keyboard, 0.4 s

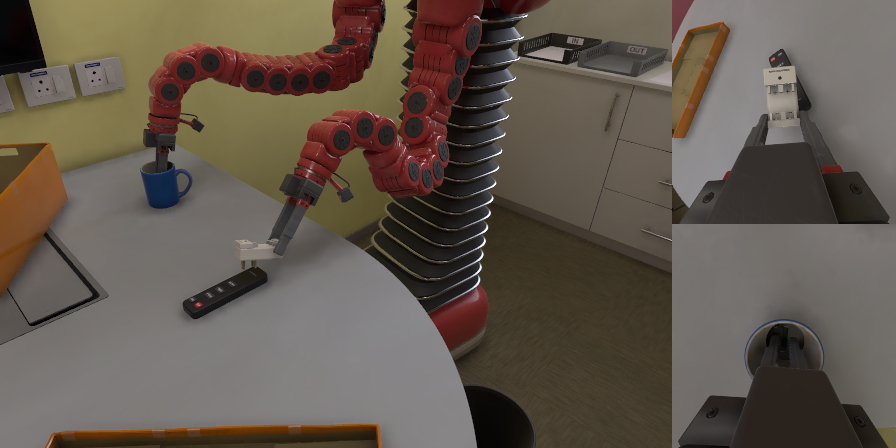R -427 545 1083, -19 97 -16, -51 5 86, 15. L -114 523 784, -44 72 -54, -42 37 83, 43. Camera 1344, 0 52 86, 100 0 0

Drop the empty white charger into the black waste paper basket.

R> d2 r58 w3 k5 j6 z6 L> d90 r1 s39 i1 q1 l6 x10
